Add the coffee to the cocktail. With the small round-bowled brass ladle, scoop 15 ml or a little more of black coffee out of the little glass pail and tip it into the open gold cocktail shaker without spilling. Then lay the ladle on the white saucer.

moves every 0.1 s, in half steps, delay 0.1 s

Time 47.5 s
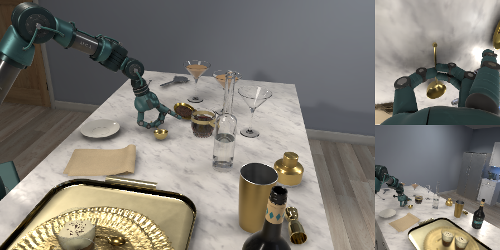C528 R476660544533594499587470540000t500490628i535588640m512504630r488505630l465594636

Rt500510494i500497501
hold
Ri500496502m500492495r500491494l500495503
Rt500511493i500497502m500491495l500493504
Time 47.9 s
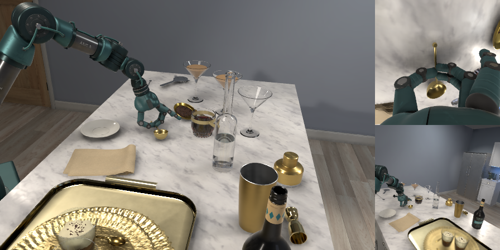C528 R476660544533594499587470540000t500490628i535585641m512505630r488505630l465592638

hold
Rt500512492i500497502r500490493l500494503
Ri500497502m500490494l500494503
hold
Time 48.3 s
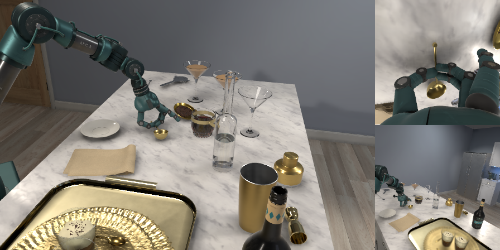C528 R476660544533594499587470540000t500490628i535582643m512505631r488505630l465583642

Rt500513491i500497501r500489493l500496502
Rl500497502
R500494500i500498501l500497502
R498486499
R502474501503502499500
